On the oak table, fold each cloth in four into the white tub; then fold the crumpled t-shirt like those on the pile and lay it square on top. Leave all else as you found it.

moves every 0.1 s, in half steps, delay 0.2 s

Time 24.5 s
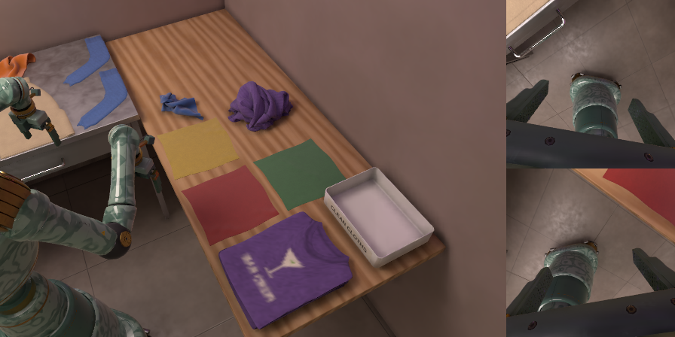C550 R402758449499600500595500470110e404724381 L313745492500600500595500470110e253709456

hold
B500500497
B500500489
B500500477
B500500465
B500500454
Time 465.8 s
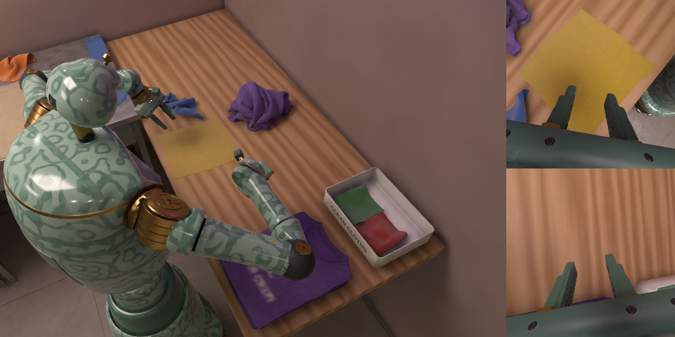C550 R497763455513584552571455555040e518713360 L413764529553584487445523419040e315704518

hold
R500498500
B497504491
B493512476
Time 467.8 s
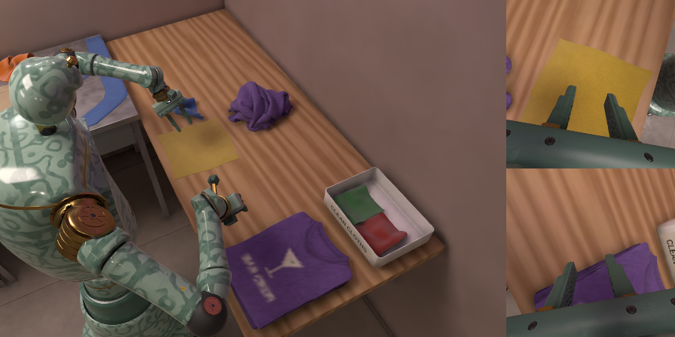C550 R480763427530584546585455527040e469714330 L429764524545584470421522443040e333704547

L508534510520508527512
L506532512522506525500
L506532512522506525512
L506532509519506525500
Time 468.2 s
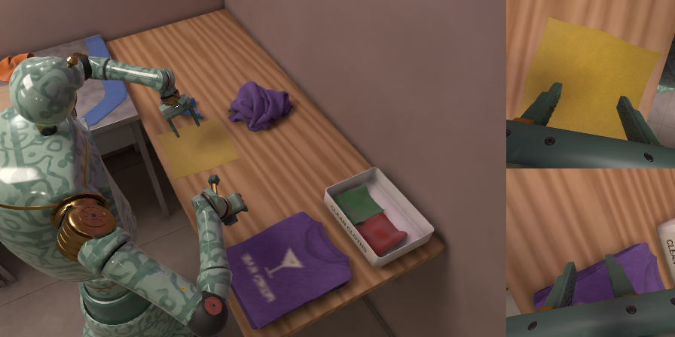C550 R480764427530584546585455527040e469714330 L430771526528594480414514450076e343710547

L506532509519506525512
L506530512522508525500
L506526512520508524500
L504516505511504515500
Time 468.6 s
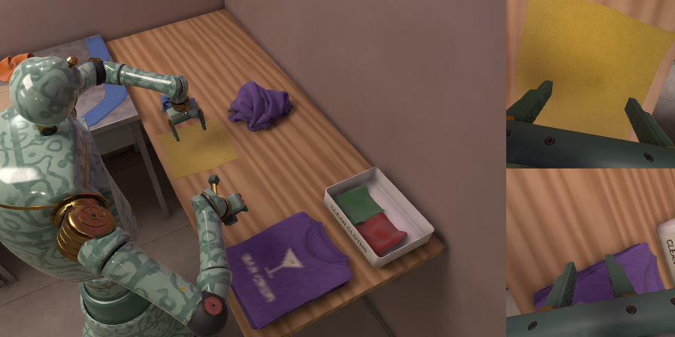C550 R480764427530584546585455527040e469714330 L432778528509599493411505456100e355714546

L502506501
hold
hold
L498520499
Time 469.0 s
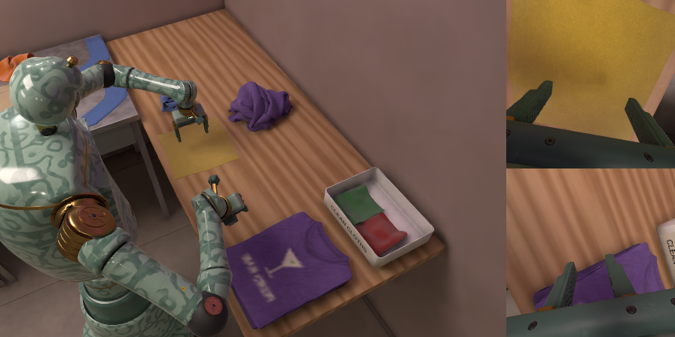C550 R480764427530584546585455527040e469714330 L433781530500600499409500458100e362716544

L498542499
L498554499
L500550500
L500536500
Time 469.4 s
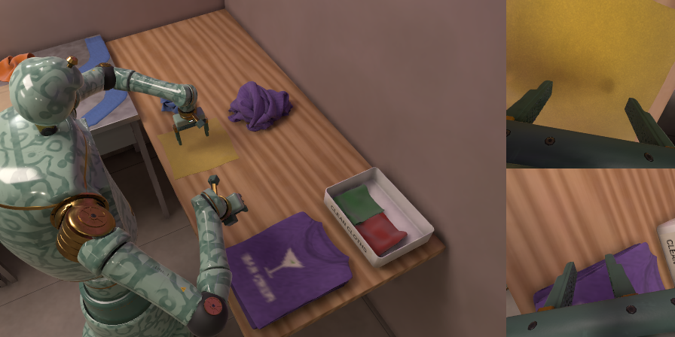C550 R480764427530584546585455527040e469714330 L432787530500600499409500458100e363718543

L500520500
L500512500
L500512500
L500512500
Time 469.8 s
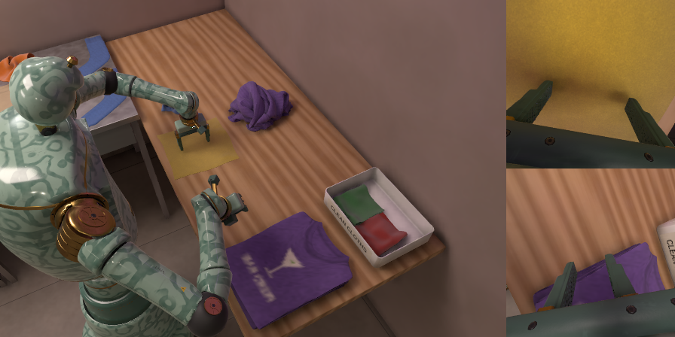C550 R480764427530584546585455527040e469714330 L433794530500600499409500458100e363721541

L498510499
L498506499
hold
hold
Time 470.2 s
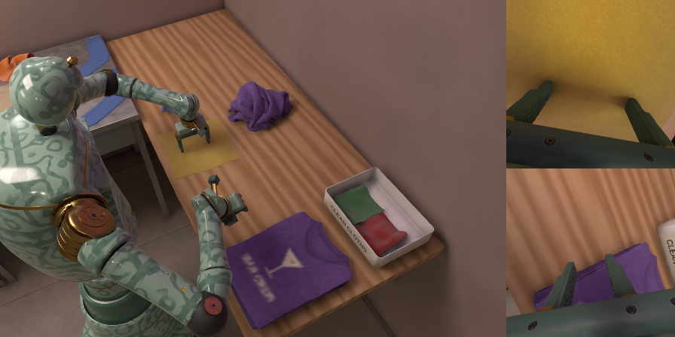C550 R480764427530584546585455527040e469714330 L433796530500600499409500458100e363723541

R494502498501500498500 L504502491
R491504496502500497500 L508502481
R489506495501500496500 L510502478
R487506494501498496500 L512502476
R480510493501494491500 L515502469
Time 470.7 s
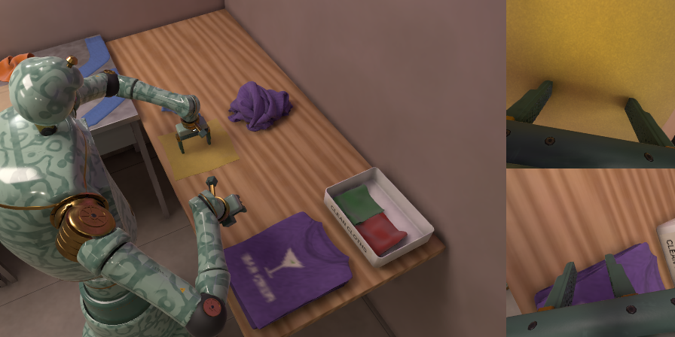C550 R479764427531583546585454527040e469714329 L434796528500600500409500458100e364723540

R474514492499490487503 L519502459
R468516490498488486500 L521502456
R469516488496486485503 L520502458500498500500
R469518488496486485500 L520502458
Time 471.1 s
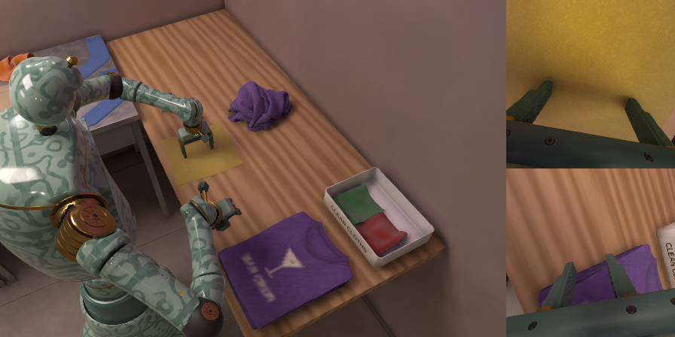C550 R475766425534581548581449530041e467716328 L436796522500600500409500458100e368724538

R468518490498486486500 L518502457
R470518491498486486500 L519502455
R468518490496486485503 L521502456
R468516490496488485500 L521502456500498500500
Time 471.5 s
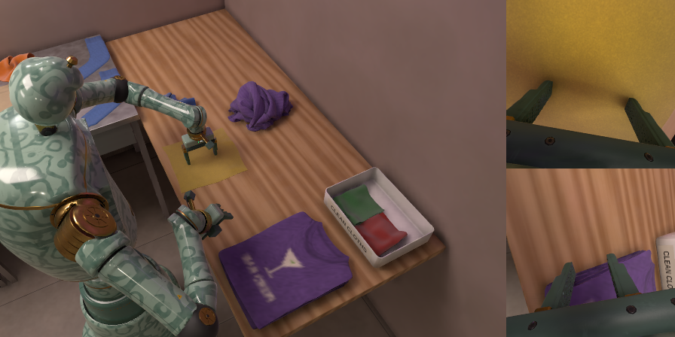C550 R468770423537578550570441540044e464719326 L441796513500600500410500457100e374726535

R468516490498488486500 L521502456
R470516491498486486500 L520502458
R469518488498486486503 L520502458
R469518488496486485500 L520502458500498500500
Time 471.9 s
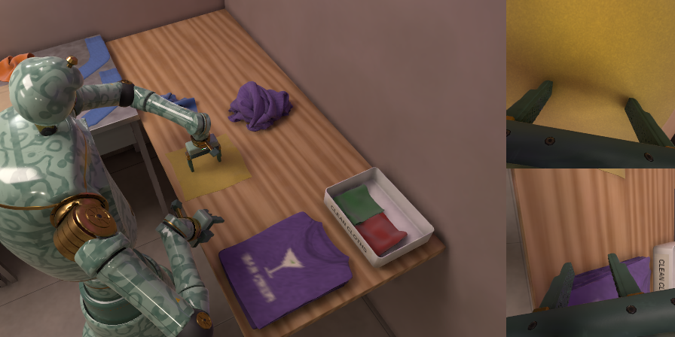C550 R461774421541575552559435547047e461723324 L446796504500600500410500457100e380728532

R468516490498488486500 L520502458
R470516491501492488500 L518502457
R470514491507496490500 L517502458
R470514491510498490500 L517502458
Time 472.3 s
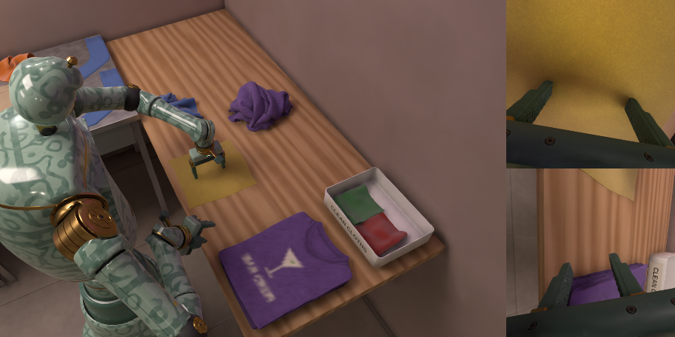C550 R454777419544571555548430553050e458726322 L450796495500600500410500456100e385729527

R471514492510498490503 L515502457500498500500
R471514492510498490500 L515502457
R471516492510500492500 L517502458
R470516491510500492500e483514496 L517502458
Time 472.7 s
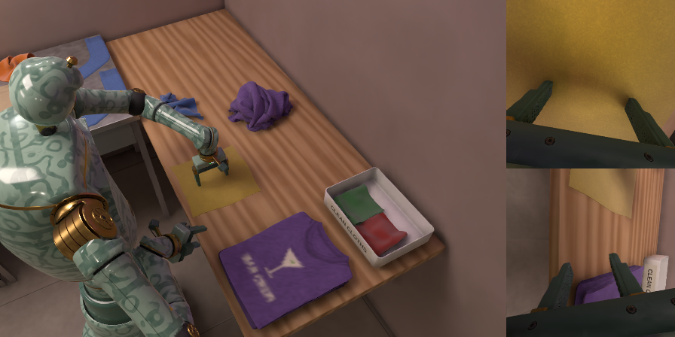C550 R449780417547565559542424550050e453729320 L453796488500600500411500455100e391730522

R470514491510498490500 L515502457498498499500
R471512492510498490500 L515502457
R471514492509498491500 L515502457
R471514489509498491503 L516502460
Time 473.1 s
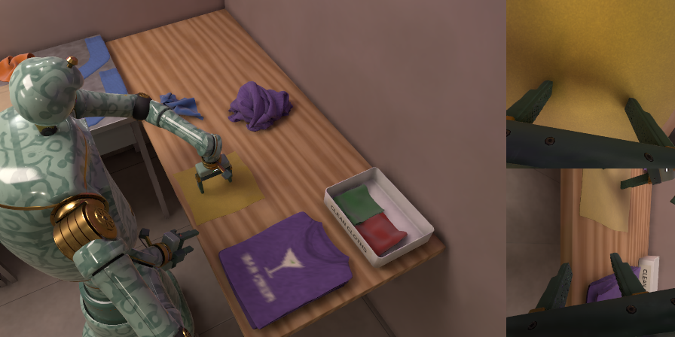C550 R442783415551557565536418544053e449732319 L457796478500600500411500454100e396731517

R471514492511498491500 L514502459500498500500
R483522500509500494500 L504502463
R495532507505500496500 L493502468
R503536510502500497500 L488502472
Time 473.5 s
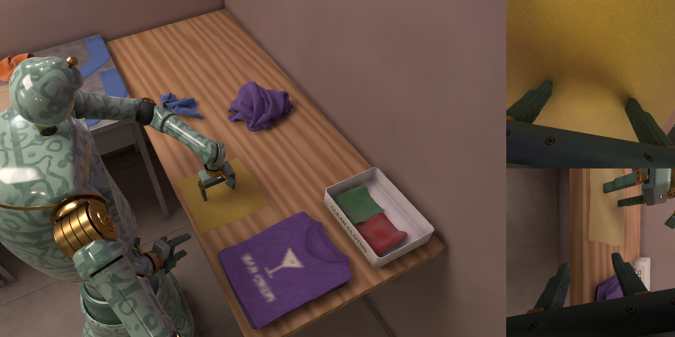C550 R436786413554548569530413538056e444735318 L460796470500600500411500453100e401731511

R502536511502500497500 L485502472
R501536508504500498500 L485502472
R501534508504500498500 L487502474
R501520506 L491502481
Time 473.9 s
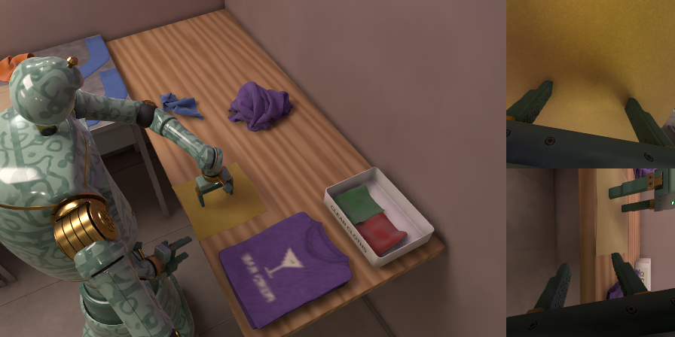C550 R437793415555546570528411536056e442740321 L458796465500600500412500453100e402732509

hold
hold
hold
hold
hold
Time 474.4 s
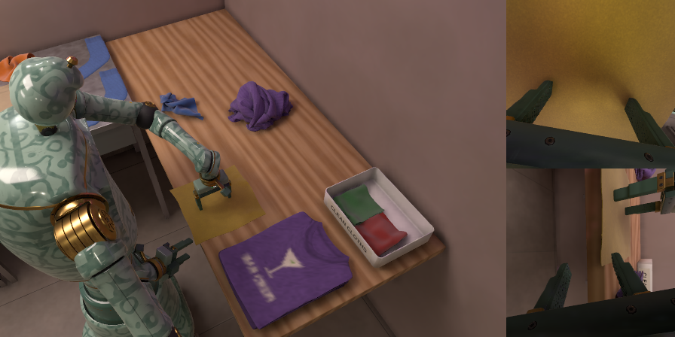C550 R437798416556544570527410534056e441742323 L457796461500600500411500453100e402733508

R500502497
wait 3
L495502497
L492502497
L492502497
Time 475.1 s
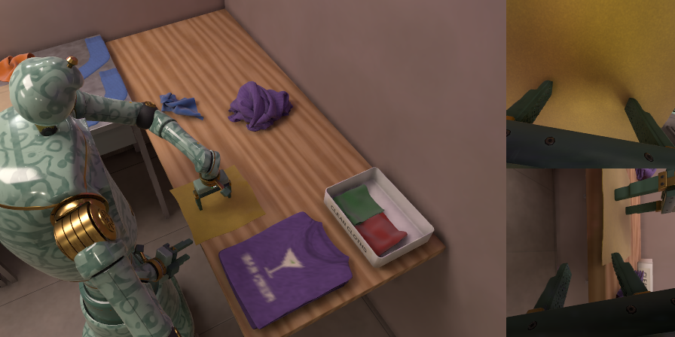C550 R437798416556544570527410534056e441742322 L457796461500600500411500453100e402733508

L496502499
hold
hold
L495484504501500496497
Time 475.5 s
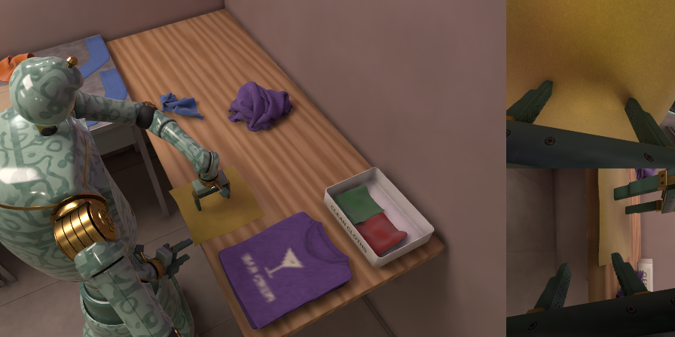C550 R437798416556544570527410534056e441742322 L456796460500600500412500453100e402733508

L491466506501500491494
L493456507501500488496
L490460508501502488495
L479470512504506483500
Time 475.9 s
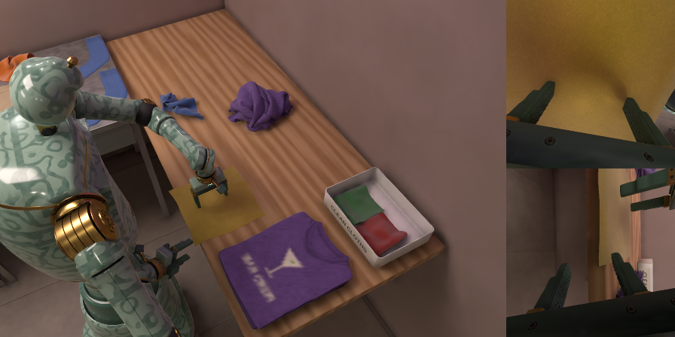C550 R437798416556544570527410534056e441742322 L455792461504600500412504453094e401732510

L467482516506512477489
L460490518508516474500
L460490518508518474485
L460488516508516474500
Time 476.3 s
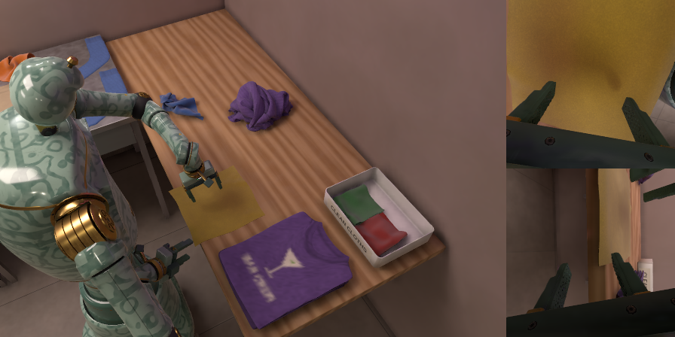C550 R437798416556544570527410534056e441742322 L450786464519598503411518459083e396731518

L460488516510516472495
L460488516510516472500
L460488518508516474494
L461488517508516474500
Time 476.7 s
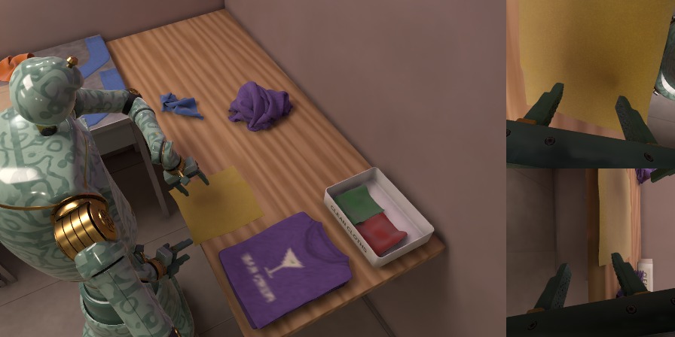C550 R437798416556544570527410534056e441742322 L441783468539592506412538472072e384732526

L460486516508516474494
L460486516510516472500
L460488516508516474500
L455498508506510475500
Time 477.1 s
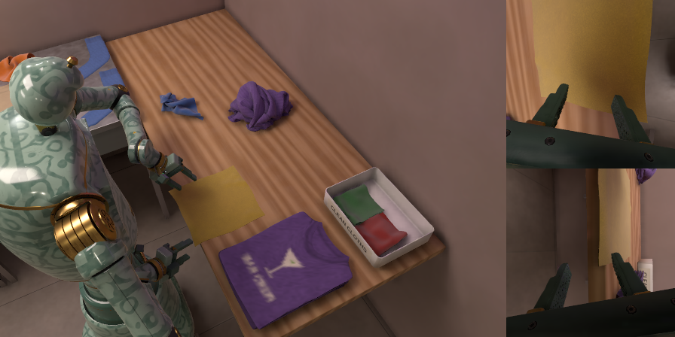C550 R437798416556544570527410534056e441742322 L433780471556583505419556485060e371732532

L451510500504504473500
L449518496504502473500
L449518496504502473497
L449516496503502475500
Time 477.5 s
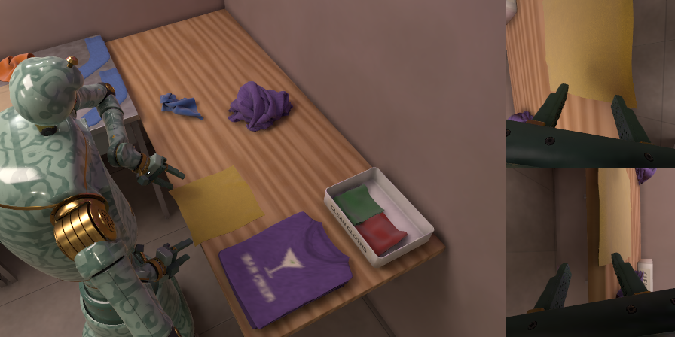C550 R437798416556544570527410534056e441742322 L423781472571570505430571493060e357732536

L449516496503502475500
L449516496504502473500e459504493
L453518497504502476500
L475530497503500482500
